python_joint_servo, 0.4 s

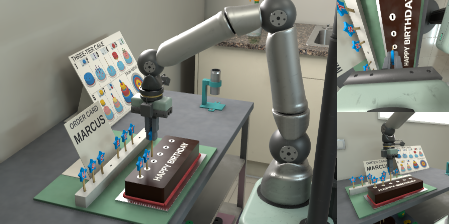R joints -6 5 9 115 -1 61 -74, 427 100 1032, 0 0 -100, -100 0 0, 7. Torso joints 473. Camera -115 1374 1688, 33 -86 -39, -93 -36 0
arm.servo_j([-0.100, 0.079, 0.163, 2.006, -0.021, 1.056, -1.296])
arm.gripper.move(0.007)
torso.move(0.473)

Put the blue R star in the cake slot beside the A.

arm.servo_j([-0.106, 0.069, 0.169, 2.029, -0.015, 1.044, -1.287])
arm.gripper.move(0.008)
